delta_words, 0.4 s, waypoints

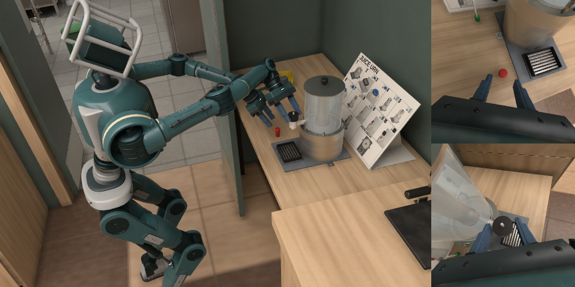R 191 886 1224, 42 75 -51, -77 -1 -64, 51. L 117 998 1359, 53 83 -17, -31 1 -95, 45. Base. Camera 1080, -7 63 78, 99 12 0

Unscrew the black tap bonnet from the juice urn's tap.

R right 1 tipaway 0 close 43 L down 1 B501500500
